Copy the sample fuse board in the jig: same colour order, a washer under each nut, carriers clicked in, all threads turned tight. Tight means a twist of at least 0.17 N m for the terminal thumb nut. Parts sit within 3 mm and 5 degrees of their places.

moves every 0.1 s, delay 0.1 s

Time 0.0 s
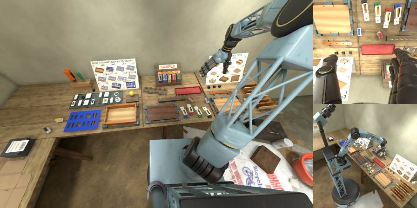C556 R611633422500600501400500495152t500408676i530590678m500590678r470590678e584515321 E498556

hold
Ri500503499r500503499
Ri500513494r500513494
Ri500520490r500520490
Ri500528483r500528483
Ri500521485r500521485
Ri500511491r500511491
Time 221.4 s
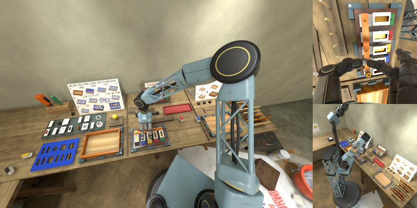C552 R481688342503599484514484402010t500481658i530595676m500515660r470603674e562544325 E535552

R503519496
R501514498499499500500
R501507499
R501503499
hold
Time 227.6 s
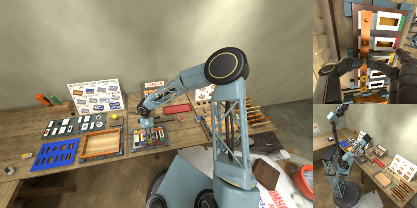C552 R482699340503599483519483403009t500481658i530595676m500514660r470598675e560549329 E535552

Rt500505497r500496501
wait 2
Rt500504498m500496499
R501500500t500501499m500499499
Rt500499500m500501500r500501500
hold
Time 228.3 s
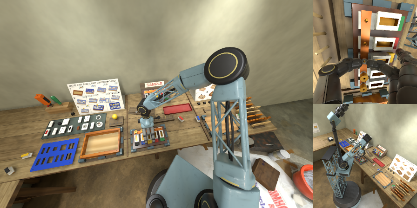C552 R482699340504599483519483403009t500481658i530595676m500514660r470594676e560550329 E535552

Rt500498500m500501500
Rm500502500
Rt500497500m500504500
Rm500505500
Rt500498500
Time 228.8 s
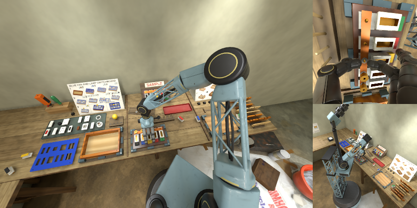C552 R482699340503599483519483403014t500479658i530595676m500516659r470595676e560550329 E535552

Rm500504501
R501499499
R501493499
R501486499502500501500
R501482499504500501500i500511494m500500501r500511494
R501483498506500501500i500517491m500499500r500517491
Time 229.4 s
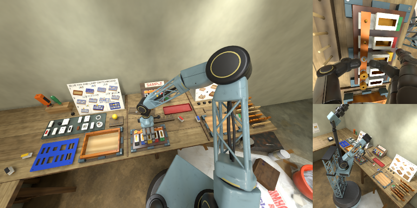C552 R482695340503599485519485403020t500478658i530595676m500521660r470595676e561545326 E535552

R500488499505500501500i500517490r500517490
R501493499503500501500t500501500i500516489r500516489
R501497500i500513490r500513490
Ri500510492r500510492
Ri500506495
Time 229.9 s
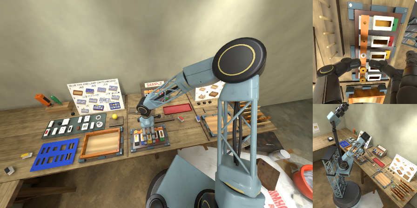C552 R482691340501600491519491402018t500478658i530620661m500520660r470620660e560540322 E535552

Rr500503498
hold
hold
R500493501501502500500t500497500m500502500
R500487504501505500500
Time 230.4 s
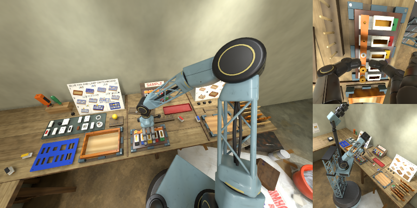C552 R482690340501600491519491402018t500478658i530625657m500520660r470625657e561539321 E535552

R498488509501512499500
R496493517501520498500t500499500
R492497525501528498500
R492499529502534498500
R492500531502537498500
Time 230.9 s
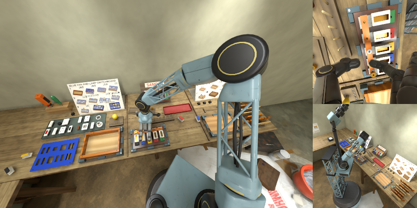C552 R479686348501600493483493402023t500476658i530625657m500522660r470625657e555538319 E535552

R491500531502538498500
R491501532502538498500
R492500532503537498500
R492500531503537498500
R491500531502537499500
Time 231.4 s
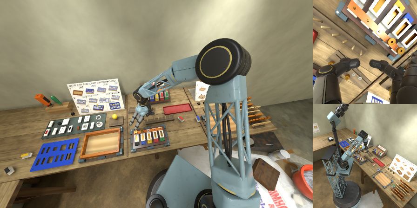C552 R474686366500600495423498437023t500476658i530625657m500522660r470625657e544540320 E535552

R491500531502537499500
R491500532503537499500
R490500531503537500500
R491500531502538500500
R492500531502538500500
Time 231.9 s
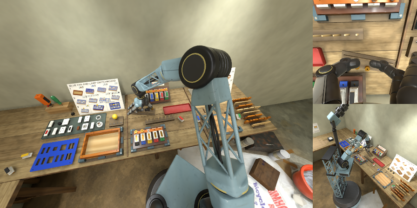C552 R469686381500600498400500495023t500476658i530625657m500522660r470625657e535543321 E535552

R491500531502537500500
R491500528502533500500
R493503525502529500500
R495510518502522501500
R497518512502515501500
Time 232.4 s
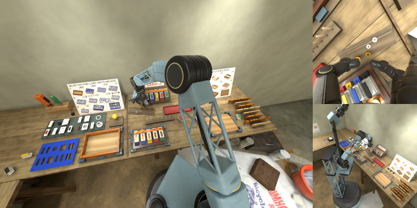C552 R463687398499600500421499561023t500476658i530625657m500522660r470625657e523552324 E535552

R499522506501508500500
R500522502501503500500
R501515500
R502507499
R501503499
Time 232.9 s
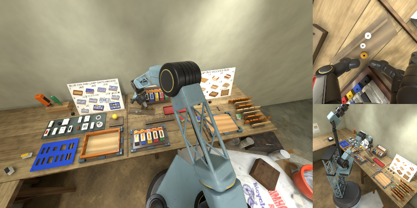C552 R462697401499600502428498569023t500476658i530625657m500522660r470625657e520557327 E535552

hold
hold
hold
hold
R501507499
R500514499499499500500
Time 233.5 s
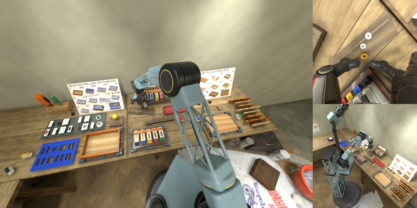C552 R462697401499600502428498569023t500476658i530625657m500522660r470625657e520557327 E535552

R500516499
R501513499
R501510499
R501507499
hold
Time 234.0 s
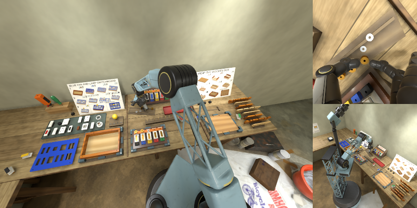C552 R462704401499600501427499568023t500476658i530625657m500522660r470625657e519562329 E535552

hold
Rt500502500m500498500
Rt500506500m500495500
hold
Rt500499500m500495500
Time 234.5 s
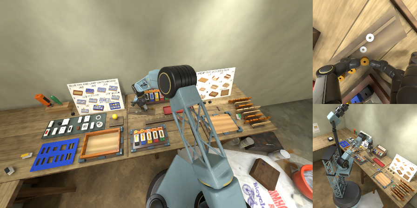C552 R462705401499600501427499568018t500478658i530625657m500520660r470625657e519562329 E535552

Rt500501499i500499501m500496498
R500501500t500502498i500496503m500495497r500497503
Ri500495504r500495504
Rt500504498i500494505m500495498r500494505
Ri500492506r500495504
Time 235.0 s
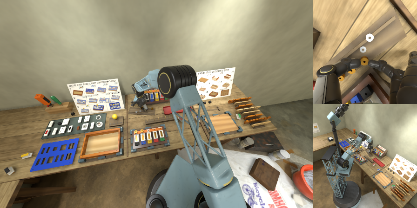C552 R462705401499600501427499568017t500478658i530621660m500518660r470622660e519562329 E535552

Rr500494504
hold
R501499499i500496502r500495503
R501492499i500497502r500496503
R501481499
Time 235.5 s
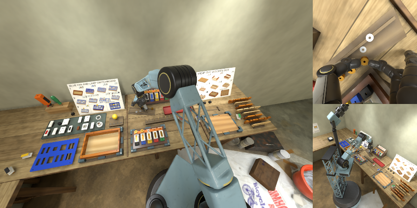C552 R462705401499600501427499568017t500478658i530612666m500518660r470613666e519562329 E535552

R501463498500498501500t500504498i500498502m500494497r500497502
R502452495500495500500t500505498i500496503m500493497r500496503
R505455491500489500500i500494503r500494503
R505466485500483500500t500506497i500495503m500492496r500494504
R508480478499475499500i500494503m500491495r500494503
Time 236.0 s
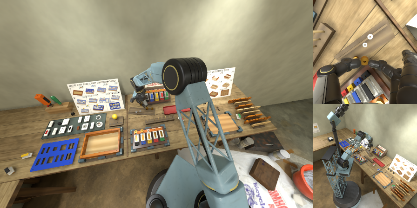C552 R463685398498600502419498559017t500478658i530606671m500519660r470606670e526548322 E535552

R509489472499468499500t500507497i500493504m500490495r500493504
R510495469499464500500
R511498468499462500500i500494503r500494503
R511500467499462500500
R510500467499462500500
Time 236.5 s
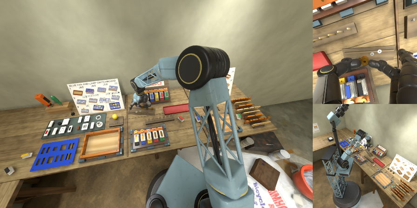C552 R468681384499600501400499507017t500479658i530598675m500519660r470598675e534541319 E535552

R511500467499462500500
R511499467499462500500
R511499467499462500500i500498501r500498501
R511500467499462500500
R511500468499462500500
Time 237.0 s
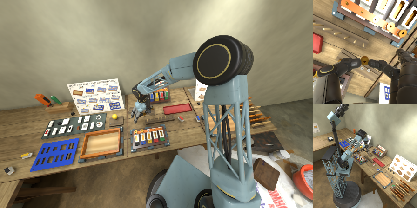C552 R474681365500600499425499434017t500479658i530595676m500519660r470595676e547535316 E535552

R510499467499462500500
R510499467499462501500
R510500467499463501500
R510500470499466501500
R509502474499469500500
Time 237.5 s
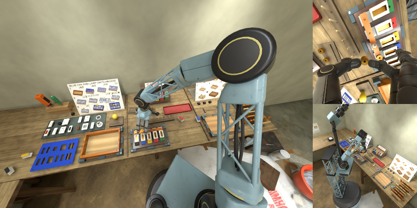C552 R479681348500600499487499401017t500479658i530595676m500519660r470595676e557532313 E535552

R507509480499476500500
R505518486499484500500
R503523492499492500500
R502522496
R501515499
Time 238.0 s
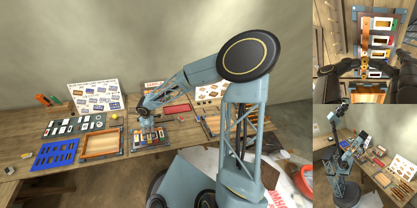C552 R482688340501600498519498402017t500479658i530595676m500519660r470595676e558535317 E535552

R501508499
R501503500
R501501499
hold
hold
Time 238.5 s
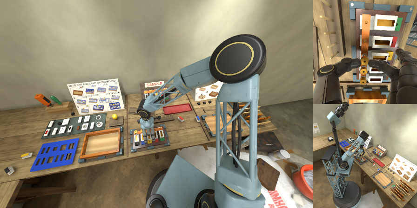C552 R482692340501600498519498402017t500479658i530595676m500519660r470595677e557537319 E535552

hold
R501501500
R501502500501500500500
R501504500501500499500
R501504499
R501504500
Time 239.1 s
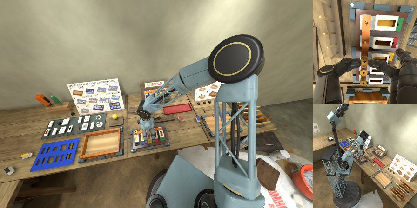C552 R482694340501600498519498402017t500479658i530595676m500519660r470595677e555537319 E535552

R501504500
R501504500
R501500499
hold
hold
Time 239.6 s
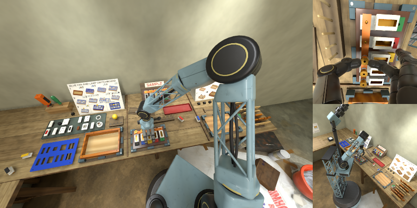C552 R482695340502600498519498402017t500478658i530595676m500518660r470595677e555538320 E535552

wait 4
Rt500503498m500495498
Rt500499500m500500501
Rm500501500
Rt500499500
Rt500499500m500502500
Rt500498500m500503500
Rt500496500m500504500
Ri500514493r500514493
Rt500498500i500517491r500519489
Ri500517490r500522486
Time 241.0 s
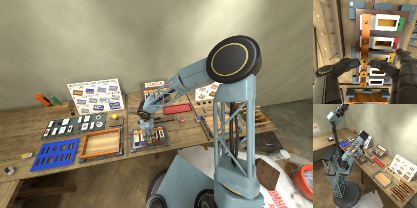C552 R482695340502600498519498402024t500475658i530598675m500523660r470597675e555538320 E535552

R506503501497500500500i500514490r500515489
R513507502491499500500i500513490r500511491
R516509506489500500500i500510492r500507494
R511508513490500499500i500506495
R498505509494500499500
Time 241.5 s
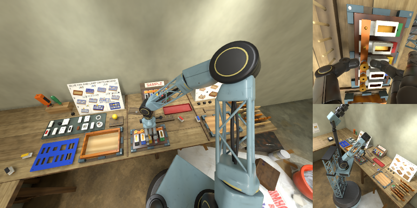C552 R486697341502599489519488403026t500474658i530622660m500523661r470622659e561544325 E535552

R484502499r500501499
R474500494i500501499r500501499
R468499499
R477499495m500495498
R494497478m500494497
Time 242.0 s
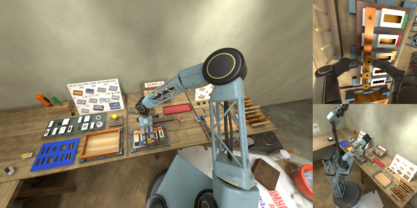C552 R476698342503599483519483403029t500474658i530624657m500526661r470624657e556551330 E535552

R511495476m500498499
R522497492
R529500503m500501501
R534501500t500502499
R527502503m500501500
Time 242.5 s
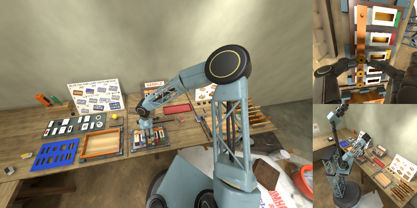C552 R484697337503599484520483403031t500469660i530625657m500523660r470624657e563545325 E535552

R509504519t500507498
R491504522
R480503507t500501500
R473499496
R468499499t500499500m500498500
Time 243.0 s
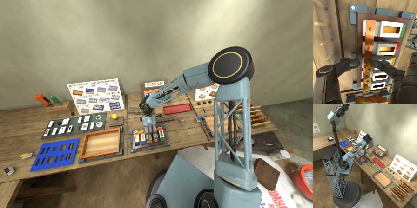C552 R483698342503598483519482403028t500475658i530625657m500527661r470624657e560550329 E535552

R477499494
R494497478m500494498
R511495476m500498499
R522497492
R529501503
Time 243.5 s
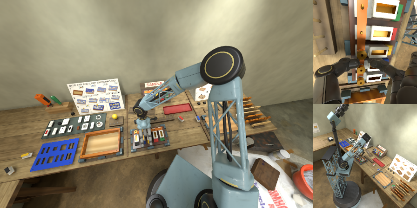C552 R477697336503599484519483403025t500474658i530625657m500523660r470624657e556548328 E535552

R535502500m500501500
R528502503t500505499
R509503519t500507498
R490504522t500503499
R479503507
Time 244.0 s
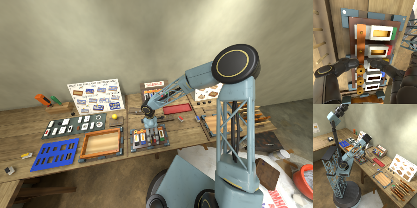C552 R488698343503599483519483403026t500474658i530625657m500524660r470624657e564549329 E535552

R473499496
R468498499m500498500
R477499494t500499500m500494498
R494498478m500494498
R511496476m500498499
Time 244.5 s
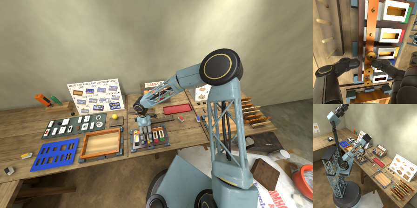C552 R476698341503598483519483403027t500475658i530625657m500525660r470624657e556551329 E535552

R523497492
R529500503m500501500
R534501500t500502500
R527502503t500505499
R510503519t500507498
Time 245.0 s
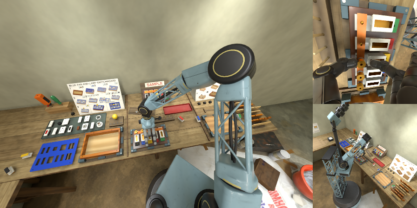C552 R487697337503599483519483403030t500470659i530625657m500524660r470624657e564546326 E535552

R491504522t500504499
R479503507t500501500
R473500496
R468499499t500499500m500498500
R475500504
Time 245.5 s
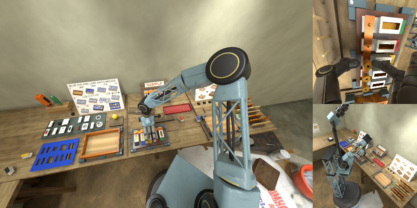C552 R481698342503598483520483403030t500475658i530625657m500528661r470624657e560550330 E535552

R489500503m500494498
Rm500498499
R501499499
hold
hold
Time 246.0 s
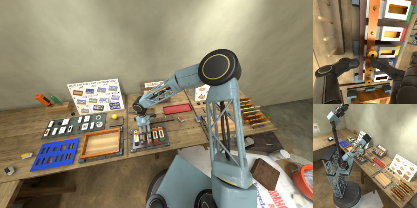C552 R475698343503599483519483403025t500474658i530625657m500523660r470624657e555552331 E535552

R504498483
R509496471
R517497481
R525498499
R530500503
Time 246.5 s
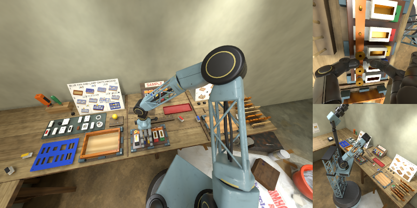C552 R478697336503599484519484403026t500474658i530625657m500523660r470624657e557547328 E535552

R534502499t500503499
R521503508t500506498
R501504523t500507498
R485504518t500502500
R476502501
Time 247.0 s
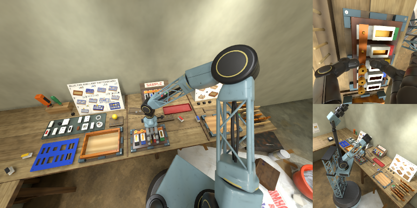C552 R488698342503599484519483403025t500474658i530625657m500523660r470624657e564548328 E535552

R471498496
R469498499
R483499489
R501497475
R516496481m500499500
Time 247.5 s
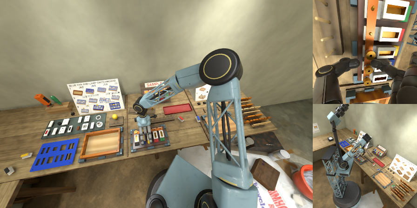C552 R476698340503598483519483403026t500475658i530625657m500524660r470624657e556550329 E535552

R525498498
R531501503
R535501499t500502499
R521502508t500505498
R501504523t500506498
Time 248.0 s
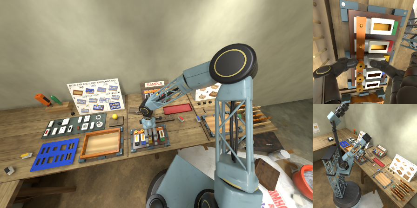C552 R488697337503599484520483403028t500472659i530625657m500523660r470625657e564546327 E535552

R485504518t500502499
R477502501
R472498495
R469499499
R482499489
